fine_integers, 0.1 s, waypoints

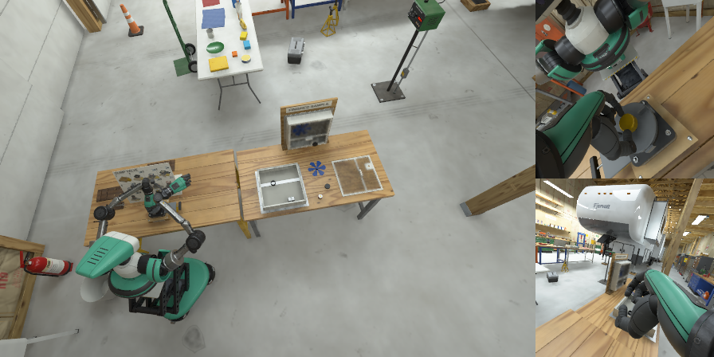R 598 -324 423, 66 -18 -73, 38 -76 53, 8, tips 18 31 106, 18 64 108, 6 44 74, -9 41 66, -21 39 60. L 485 23 129, 2 4 -100, 100 8 2, 17, tips 18 -25 107, 17 -68 108, 6 -45 63, -10 -43 56, -22 -42 51. Base. Camera -25 -989 1757, 44 10 -89, 10 -99 -7
59789,-32397,42301,24715,8002,8695,824,1757,3057,10645,1766,6386,10777,636,4377,7382,-943,4051,6644,-2106,3933,5969,48548,2279,12935,-21193,-22947,-650,1665,1777,-2472,10650,1734,-6760,10844,616,-4515,6281,-1049,-4305,5561,-2204,-4205,5080,0,0,0

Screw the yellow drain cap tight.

59782,-32359,42304,24742,7997,8808,823,1705,3082,10601,1696,6333,10822,623,4320,7348,-949,4060,6643,-2085,3930,5967,48505,2274,12900,-21216,-22921,-646,2147,1801,-2065,10640,1694,-7034,10847,617,-4395,6292,-1073,-4339,5541,-2162,-4200,5075,22,33,-5
